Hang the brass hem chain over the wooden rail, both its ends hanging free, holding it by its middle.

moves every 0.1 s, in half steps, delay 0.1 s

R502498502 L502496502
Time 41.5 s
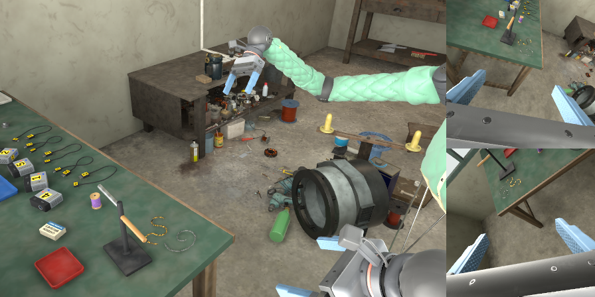C532 R513622540464568436441536572110e620654635 L536618355443556560566488574110e653678306

R496502492500498502500
R486512478502494502500
R473528456506488504500
R459540437508484506497
R449548425510482508500
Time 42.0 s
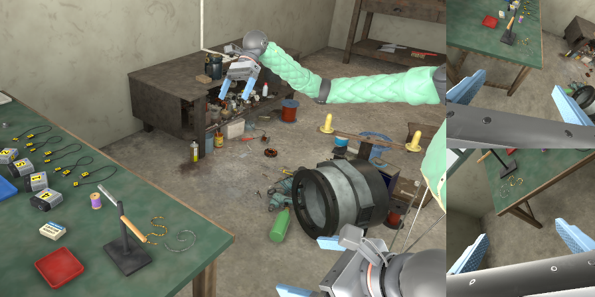C532 R506629529467570436433531568108e613656628 L536618355443556560566487574110e653678306

R447552421510482508496
R447552419510480508500
R447550421510480508500
R447550421510482508500
R447550421510482508500
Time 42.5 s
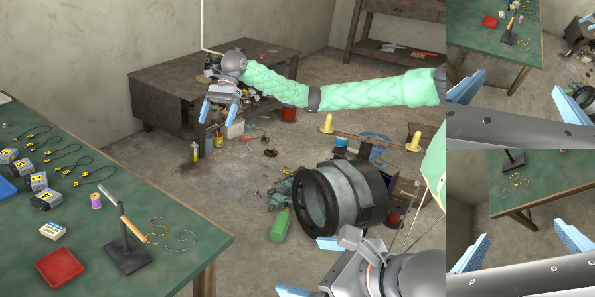C532 R493642510473573437421521558106e599658611 L536618355443556560566487574110e653678306

R447550421510480508500
R447552421510480508497
R445552421510480508500e448502409
R447550423510482508500e450500407
R447552419510482508500
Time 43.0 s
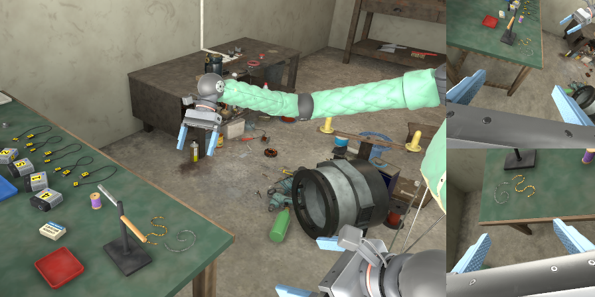C532 R476658487481578440410510543103e586658591 L536619355443556560566487574110e653678306

R445550421510482510500
R445550423510480510500
R449548425510482508500
R457538437510486506497
R471526457506490506500
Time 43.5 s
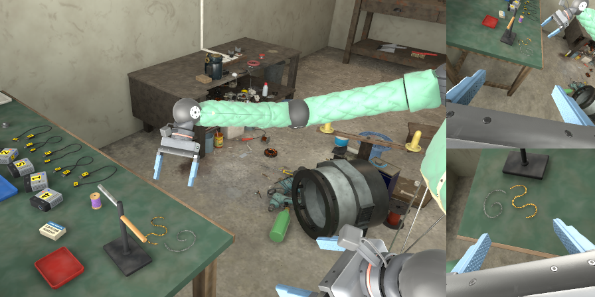C532 R464670469485581444404502529100e575654569 L536619355443556560566487574110e653678306

R482512478504494504500
R496504494
L504496504
hold
hold
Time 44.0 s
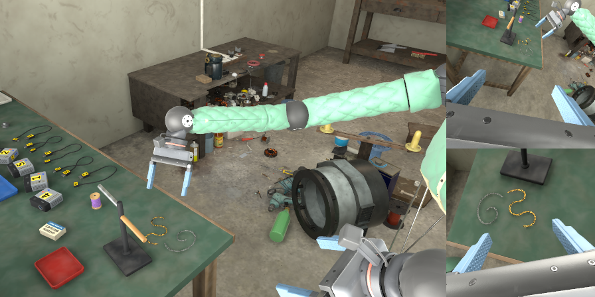C532 R462672466485582445404500527100e574652565 L536618355443556560566488574110e653678306

hold
R502496502
L502496502
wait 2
R502496500
hold
R504492502
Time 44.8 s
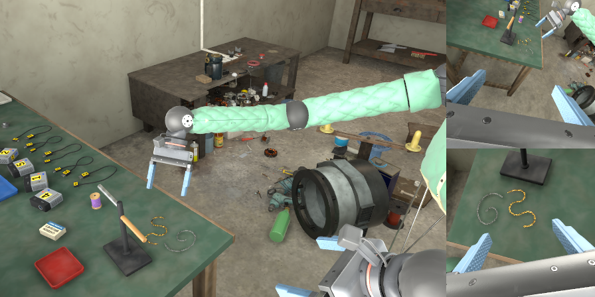C532 R462672465485582445404500527100e574652565 L536619355443556560566488574110e653678306

hold
hold
hold
R502504494506498500492
R504512484514496498476
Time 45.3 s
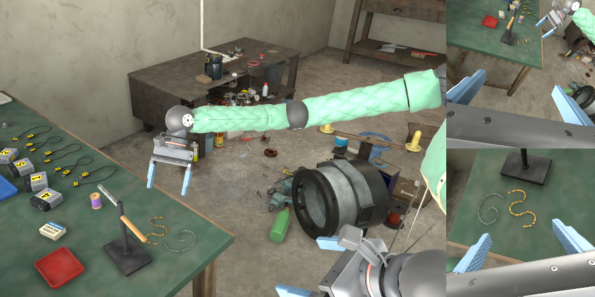C532 R462672465485583446404500526100e573652564 L536618355443556560566488574110e653678306

R505522472522494494500
R505530466530494493460
R505532464534494493500
R507534462536494493483
R507534464538494495500
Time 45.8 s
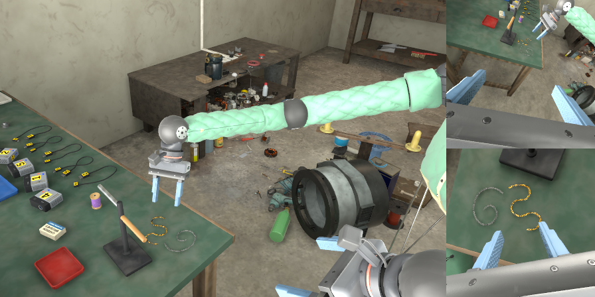C532 R462680457492594466402500521049e568643549 L536619355443556560566487574110e653678306

R507532464536494495485
R507530464536494493500
R505526470532494495496
R504524478522496496500
R504524488514498498500
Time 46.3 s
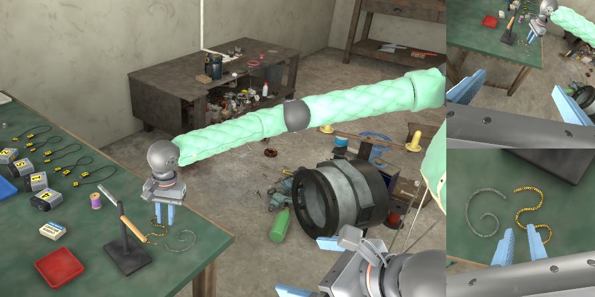C532 R463689447500600497401500516023e565634527 L536619355443556560566487574110e653678306

R504524498
R504524498502498500500
R504514502
R504502500 L502496502
hold
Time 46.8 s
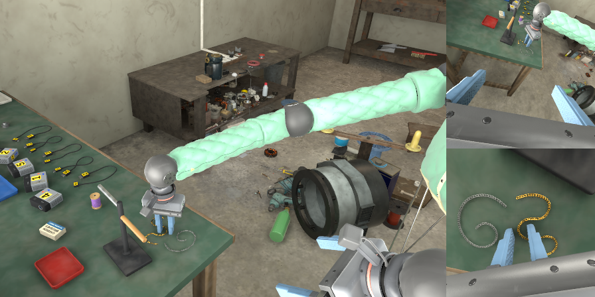C532 R463694447500600500401500515023e565635523 L536618355443556560566488574110e653678306

hold
R502502500498500500477
hold
R504496502500500500500
R502498504500500500515
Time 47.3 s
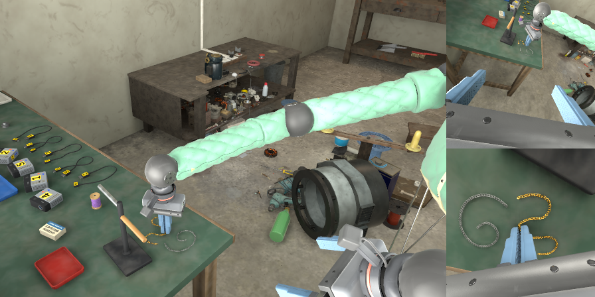C532 R463694447500600500401500515000e565635523 L536619355443556560566487574110e653678306

hold
hold
hold
R506500502500500500485
hold
hold
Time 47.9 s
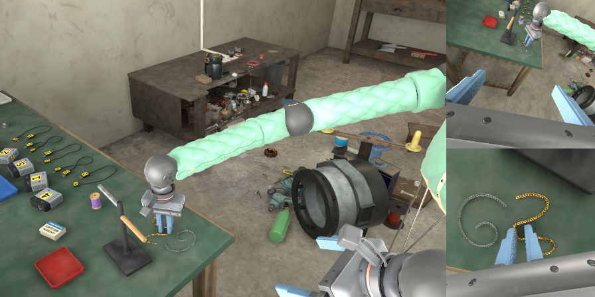C532 R463694447500600500401500515014e565635523 L536618355443556560566488574110e653678306

hold
hold
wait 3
R502490502496502502500
R502476502492506502500
R502456504488510504500
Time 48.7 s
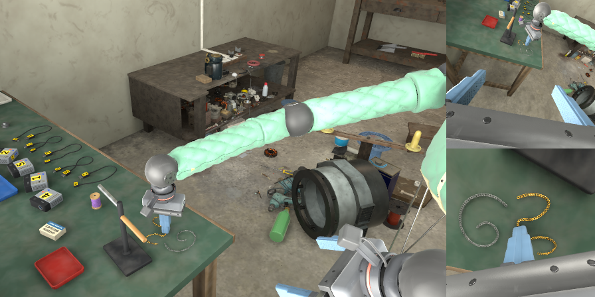C532 R463693447499600499401500516000e565635526 L536619355443556560566487574110e653678306

R504436500484512506500
R504418502478514508500 L504496502
R504406500474518508500
R504402498470520507500
R506404492470520507500
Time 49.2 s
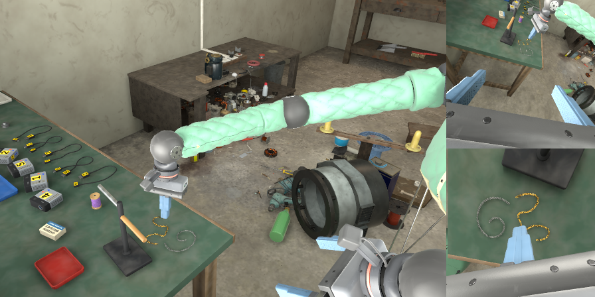C532 R463674447492598482404498529000e565634540 L536618355443556560566488574110e653678306

R508412480470520509500e504512518
R513422466472522509500
R519442446478522508500
R523456434486522506500
R527472418492522504500 L504496500
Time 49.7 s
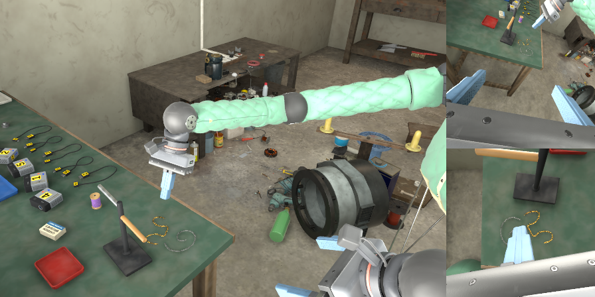C532 R467655436479590462413500549000e565636544 L536619355443556560566488574110e653678306

R530482411494522504500
R526490404494520504500
R518494408494520504500
R504494410494520506500e504498412 L502496504
R492494416494520506500
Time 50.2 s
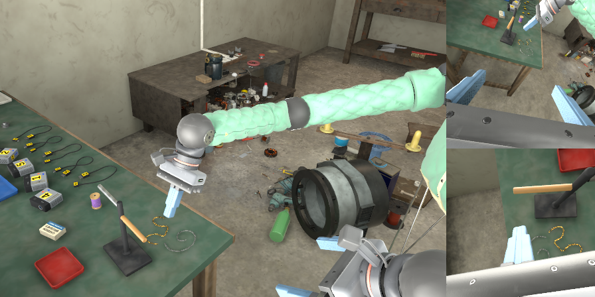C532 R471653414470588463422500563000e565635529 L536619355443556560566487574110e653678306

R481496430494518506500
R477494446496516506500
R479496464496512504500
R482494480496508502500
R492496494
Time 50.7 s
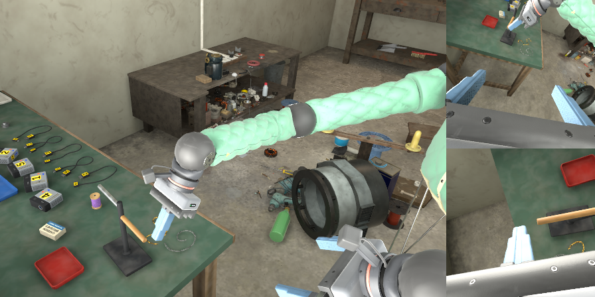C532 R465653398462585464432500573000e566631515 L536619355443556560566487574110e653678306

R498496500
hold
hold
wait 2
R504494502
hold
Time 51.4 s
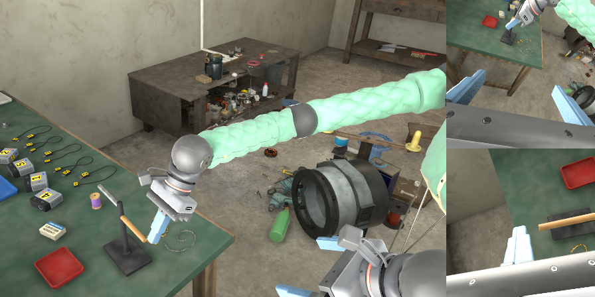C532 R465652398461585464432500574000e566631514 L536619355443556560566487574110e653678306

hold
hold
R506502522502494500510
R509508546506486498500
R511516576508476494500
R512520592510468492506
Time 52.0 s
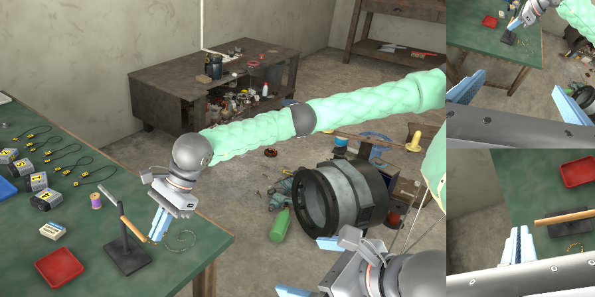C532 R465654404464586464428499569010e565633521 L536619355443556560566487574110e652678306

R512526606512466492500e499520554
R514528604512464490506e501518546
R512538598514464490500
R506546586518466490500
R501556572524470490500
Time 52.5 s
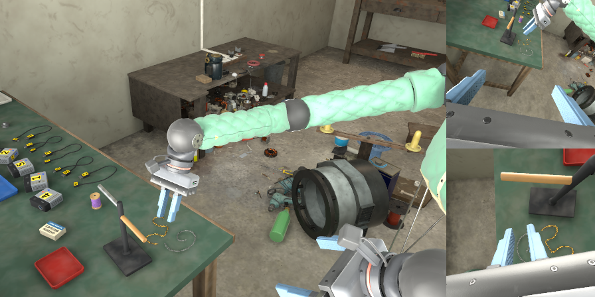C532 R468663429482592466410498543022e565637538 L536618355443556560566488574110e653678306

R495560560528474491500
R491564550530478491500 L504496500
R487570546532478491500 L504496500
R487566540530480493500
R489560534526482492500
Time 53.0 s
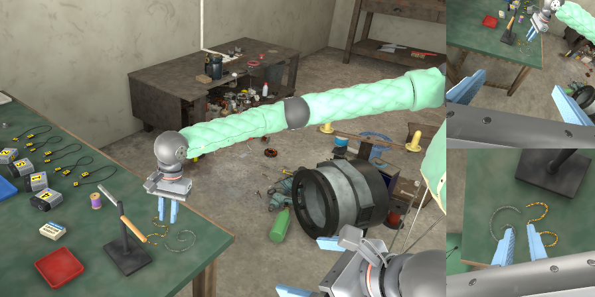C532 R465682444497599490402499520022e565633531 L536619355443556560566487574110e653678306

R494548526520488494500
R498536514510494498500 L502496504
R500530508504498500500
R502528504
R504514500
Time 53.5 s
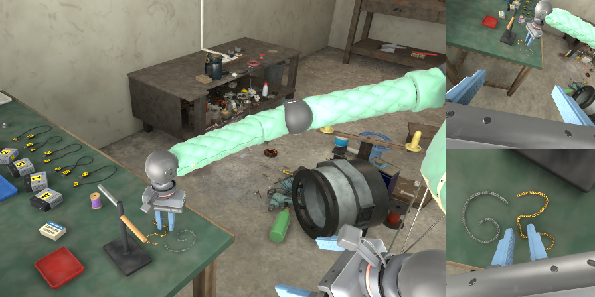C532 R463693447500600500401500514022e565634525 L536619355443556560566488574110e653678306

hold
R504498502
hold
R504498502500500500495
hold
L504496500
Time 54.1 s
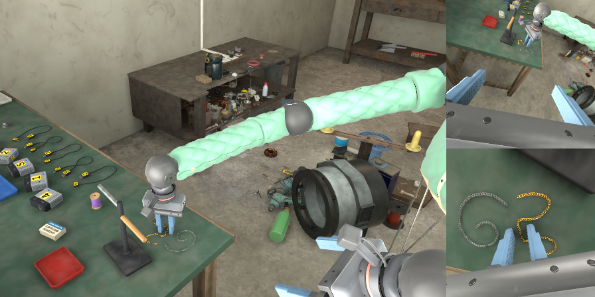C532 R463694447500600500401500514017e565634524 L536619355443556560566488574110e653678306

hold
R502498502500500502494
hold
R504500502500500500497
hold
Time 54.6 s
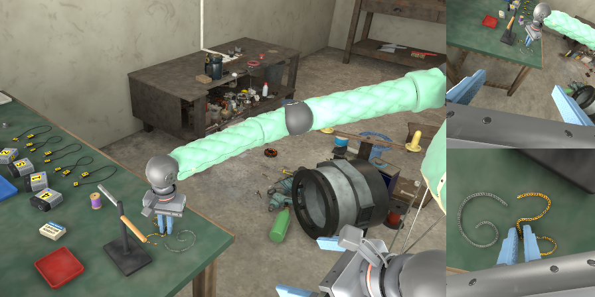C532 R463694447500600500401500514006e565634524 L536619355443556560566488574110e653678306

L502496502
R504500502500500500494
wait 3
L502496502
hold
hold
R502480502494504502500
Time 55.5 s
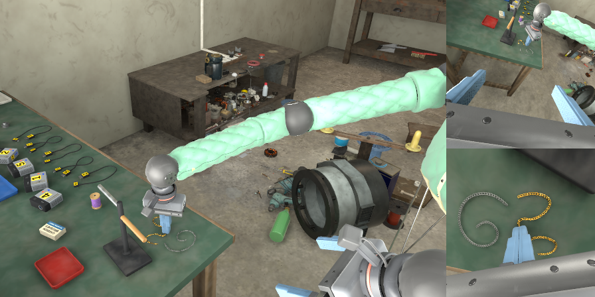C532 R464694447500600500401500514000e565634524 L536619355443556560566488574110e653678306

R502460502488508504500
R502436502482512504500e498498516
R504426500480514504500e502500520
R504430502482512504500
R504448502486510504500
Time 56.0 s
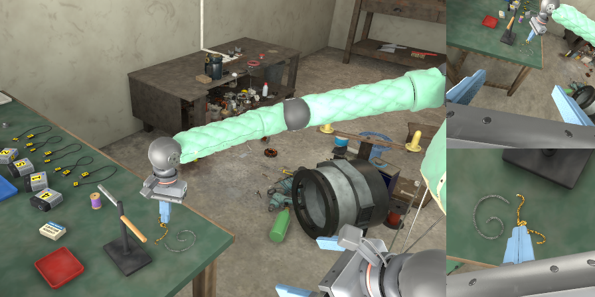C532 R464679447495599485403499524000e565634535 L536618355443556560566488574110e653678306

R502470500
hold
hold
hold
hold
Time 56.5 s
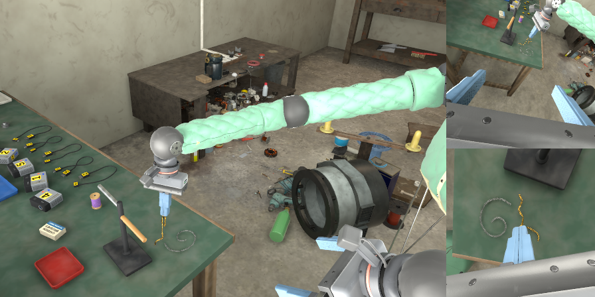C532 R463677447495598483403499526000e565634537 L536619355443556560566487574110e653678306

hold
hold
hold
hold
hold
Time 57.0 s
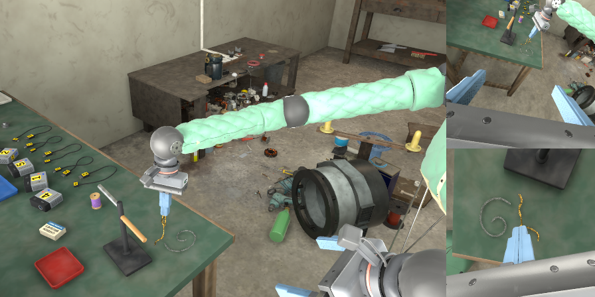C532 R463677447495598483403499526000e565634537 L536619355443556560566488574110e653678306

hold
hold
hold
hold
R504486502496502500500
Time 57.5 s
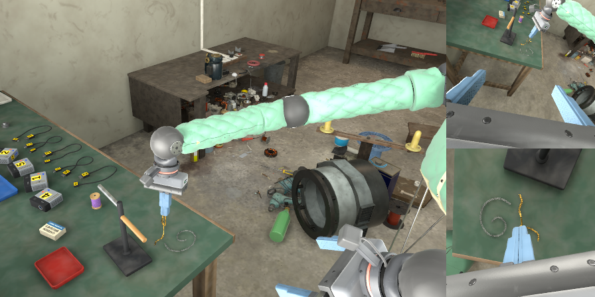C532 R463677447495598483403499526000e565634537 L536619355443556560566488574110e653678306

R504474502492504502500
R502458502488508504500
R504448498486512506500
R506434490480514508500
R508428482476518510500
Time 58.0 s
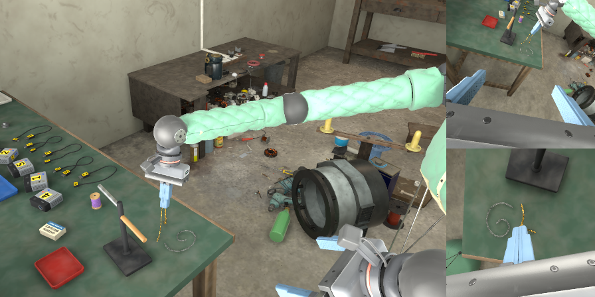C532 R464664446488595471407499535000e565634543 L536619355443556560566487574110e653678306

R513432470478520508500
R515442456482520508500
R519456440486520506500
R523468428490520506500e497506450
R525482420494518504500e499508438
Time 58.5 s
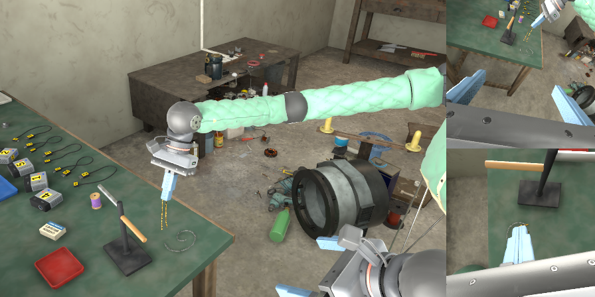C532 R468653431476589462415499552000e565635543 L536619355443556560566487574110e653678306

R526488412494518504500
R520492414494518504500
R512492414494520506500
R499494418494520506500
R487496422494518506500
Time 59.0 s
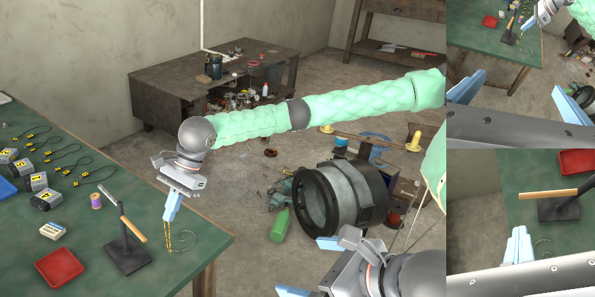C532 R470652410467587463424499565000e565634528 L536619355443556560566488574110e653678306

R479494440496516504500
R477494452496514504500
R479494468496510504500
R484496482498506502500
R492494494498504502500
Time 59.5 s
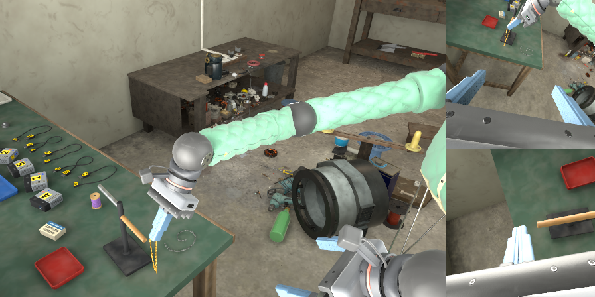C532 R464652398462585464431500572000e565630514 L536619355443556560566487574110e653678306

hold
hold
hold
hold
hold
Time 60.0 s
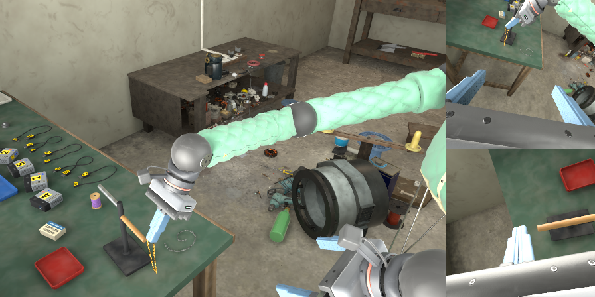C532 R464652398461585464432500573000e565630514 L536619355443556560566488574110e653678306

hold
R504496502
hold
hold
R502496502
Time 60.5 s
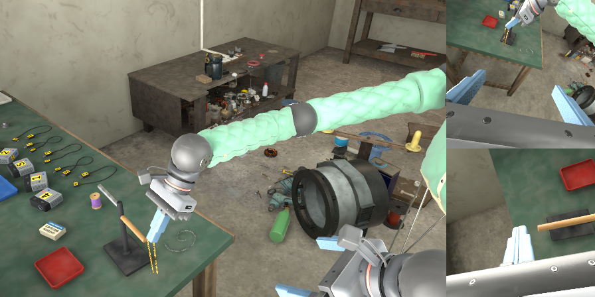C532 R464652398461585464432500573000e565630514 L536619355443556560566487574110e653678306

hold
hold
hold
hold
hold
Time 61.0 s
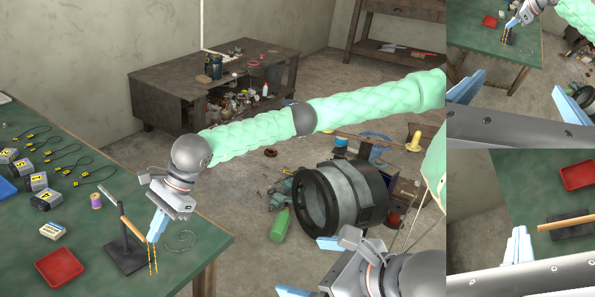C532 R464652398461585464432500573000e565630514 L536619355443556560566488574110e653678306

hold
hold
hold
hold
hold
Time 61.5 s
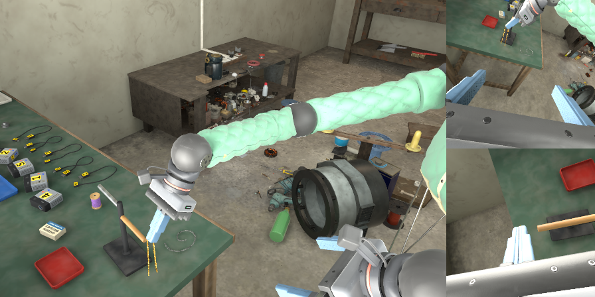C532 R464652398461585464432500573000e565630514 L536619355443556560566488574110e653678306

hold
hold
hold
hold
hold
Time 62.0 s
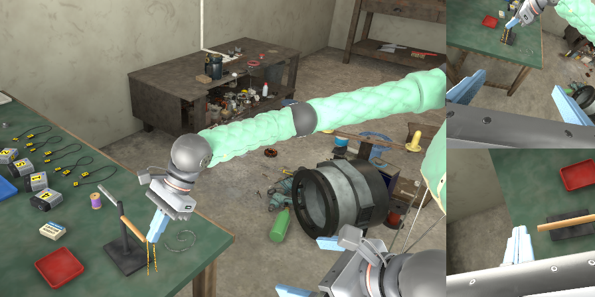C532 R464652398461585464432500573000e565630514 L536619355443556560566487574110e653678306

hold
hold
hold
hold
hold
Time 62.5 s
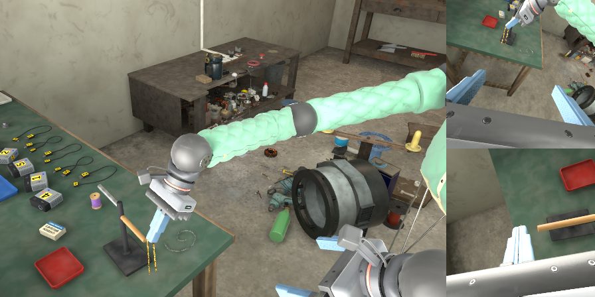C532 R464652398461585464432500573000e565630514 L536619355443556560566488574110e653678306

hold
hold
hold
hold
hold
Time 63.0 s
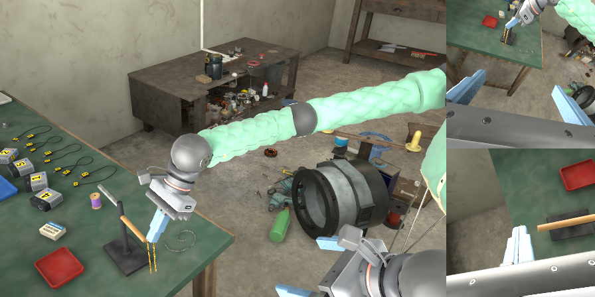C532 R464652398461585464432500573000e565630514 L536619355443556560566487574110e653678306

hold
hold
hold
hold
hold
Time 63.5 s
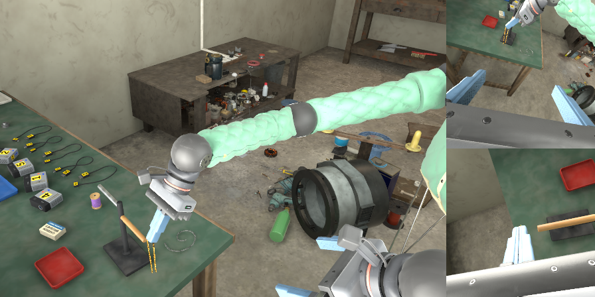C532 R464652398461585464432500573000e565630514 L536619355443556560566487574110e653678306

hold
hold
hold
hold
hold
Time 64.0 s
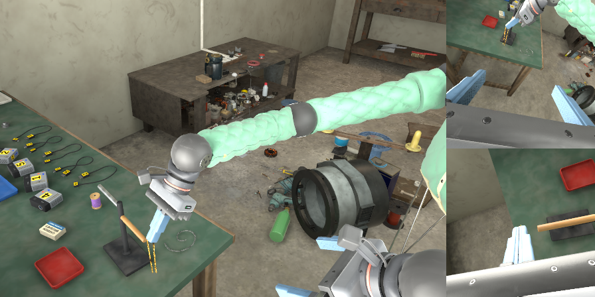C532 R464652398461585464432500573000e565630514 L536619355443556560566488574110e653678306

hold
hold
hold
hold
hold
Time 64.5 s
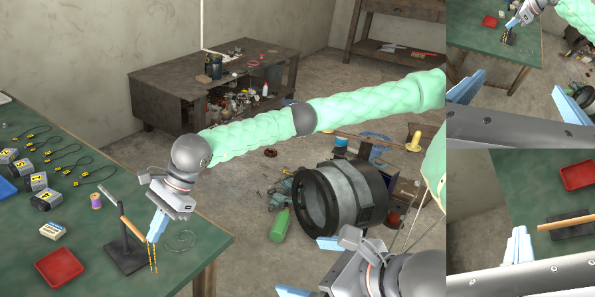C532 R464652398461585464432500573000e565630514 L536619355443556560566488574110e653678306

hold
hold
hold
hold
hold
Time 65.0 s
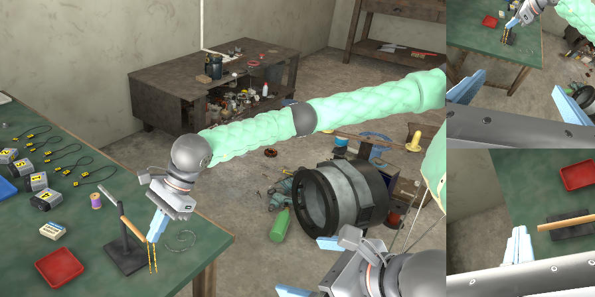C532 R464652398461585464432500573000e565630514 L536619355443556560566488574110e653678306

hold
hold
hold
hold
hold
